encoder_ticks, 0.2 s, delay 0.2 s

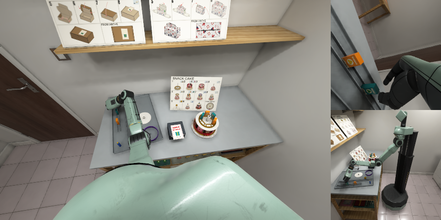R joints 22 37 64 44 -72 -103, 808 -141 889, 53 -14 -83, 37 92 9, 12, tips 19 34 148, 21 78 150, 8 53 89, -13 49 80. Torso joints 638. Base. Head -43 52. Camera 85 -51 1611, 45 -42 -79, -68 -73 0
2296,2472,2774,2545,1230,877,12,19,34,148,21,78,150,8,53,89,-13,49,80,638,0,0,2048,1560,2639

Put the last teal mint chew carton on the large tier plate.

2296,2468,2740,2554,1258,849,12,19,34,148,21,78,150,8,53,89,-13,49,79,638,0,0,2048,1559,2639
